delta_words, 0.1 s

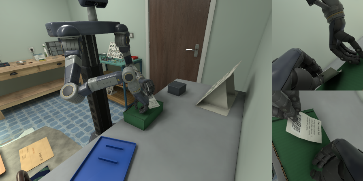R -6 439 643, -32 94 14, 94 33 -5, 10, tips 15 34 125, 21 59 125, 4 59 125, -13 60 122, -27 62 109. L 63 402 751, 29 69 -66, -28 72 63, 0, tips 15 -41 124, 21 -52 125, 4 -52 126, -12 -49 121, -27 -49 109. Base. Camera 1305, -2 44 90, 100 5 0

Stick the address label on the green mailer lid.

R left 1 down 4 near 1 tipaway 0 open 6t500500500i500502501m500509504r500500500 L right 1 up 11 near 3 tipaway 0t502487494i499506498m501506496r500500500l500500500 B500500500
